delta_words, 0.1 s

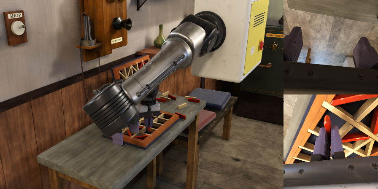R 26 609 1249, 0 100 0, -97 0 -22, 7. L -59 529 998, 1 100 0, 52 -1 85, 94. Camera 668, 0 35 94, 100 1 0

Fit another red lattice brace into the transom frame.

R left 2 down 5 near 2 ccw 1 close 7 L right 1 away 1 tipaway 0
